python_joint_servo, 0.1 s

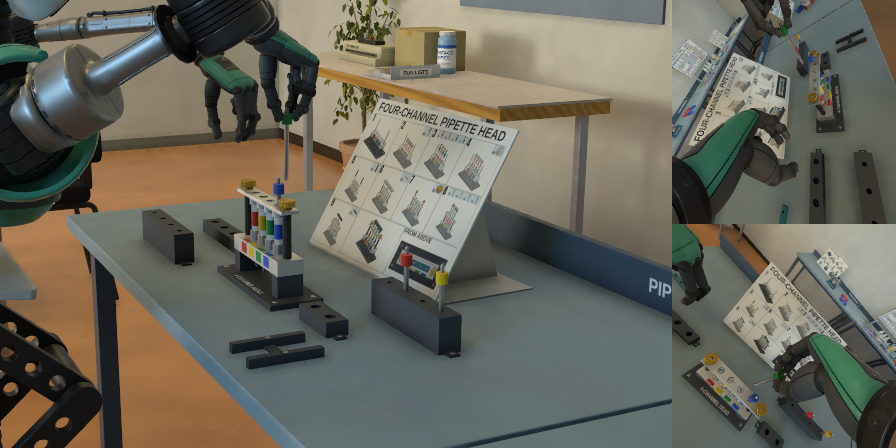R joints 135 37 -103 111 88 -70 62, 489 -31 291, 1 0 -100, 97 25 1, 10, tips 15 33 125, 24 57 125, 7 59 126, -10 41 61, -21 40 55. L joints 125 69 -107 106 118 -62 -28, 489 220 221, 0 0 -100, -49 87 0, 37, tips 15 -21 124, 24 -73 125, 6 -73 125, -10 -40 66, -21 -39 60. Torso joints 231. Base. Camera -206 -1621 548, 43 87 -24, 90 -44 0
right.servo_j([2.361, 0.638, -1.802, 1.929, 1.541, -1.213, 1.087])
right.gripper.move(0.010)
right.move_thumb(0.015, 0.033, 0.125)
right.move_index(0.024, 0.057, 0.125)
right.move_middle(0.007, 0.059, 0.126)
right.move_ring(-0.010, 0.041, 0.061)
right.move_little(-0.021, 0.040, 0.055)
left.servo_j([2.178, 1.212, -1.862, 1.849, 2.056, -1.089, -0.495])
left.gripper.move(0.037)
left.move_thumb(0.015, -0.021, 0.124)
left.move_index(0.024, -0.073, 0.125)
left.move_middle(0.006, -0.073, 0.125)
left.move_ring(-0.010, -0.040, 0.066)
left.move_little(-0.021, -0.039, 0.060)
torso.move(0.231)
base.move(0.000, 0.000, 0.000)

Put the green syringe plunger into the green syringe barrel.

right.servo_j([2.358, 0.616, -1.809, 1.995, 1.516, -1.204, 1.169])
right.gripper.move(0.000)
right.move_thumb(0.015, 0.038, 0.123)
right.move_index(0.023, 0.056, 0.125)
right.move_middle(0.006, 0.056, 0.124)
right.move_little(-0.021, 0.039, 0.056)
left.servo_j([2.177, 1.210, -1.862, 1.847, 2.057, -1.088, -0.496])
left.move_thumb(0.016, -0.021, 0.125)
left.move_middle(0.006, -0.072, 0.125)
